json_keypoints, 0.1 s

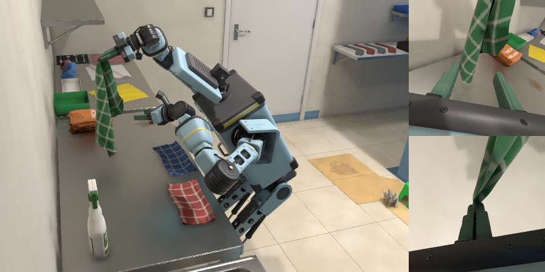R 628 -62 1390, 92 -4 -40, -24 75 -62, 2. L 501 84 1186, 66 -69 -29, -72 -69 -1, 57. Base. Camera 737 1601 1887, -28 -84 -46, -95 30 3
{"right": {"points": [518.5, -57.8, 1438.1, 631.0, -70.4, 1396.7, 625.7, -54.0, 1383.2]}, "left": {"points": [421.8, 166.6, 1221.1, 473.4, 57.2, 1185.9, 529.2, 110.5, 1186.5]}, "base": [0.0, 0.0, 0.000]}

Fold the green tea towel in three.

{"right": {"points": [523.4, -52.3, 1438.3, 635.9, -65.0, 1397.1, 631.2, -49.8, 1384.7]}, "left": {"points": [415.1, 142.2, 1219.1, 479.8, 39.0, 1184.9, 530.0, 101.5, 1185.3]}, "base": [-0.1, 0.1, 0.000]}
